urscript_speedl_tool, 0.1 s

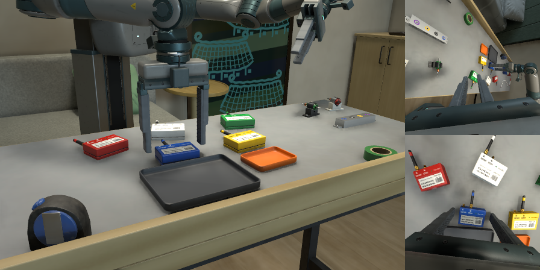R -56 260 689, 0 100 0, 92 0 40, 106. L 267 121 1014, -43 65 -62, -36 -76 -54, 28. Camera 1095, 0 34 94, 100 0 0

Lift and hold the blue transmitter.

speedl(in_tool([0.002, 0.003, 0.030, 0.00, 0.00, 0.00]), a=5) # right
rq_move(44) # right
speedl(in_tool([0.000, 0.000, 0.000, 0.00, 0.00, 0.00]), a=5) # left
rq_move(200) # left
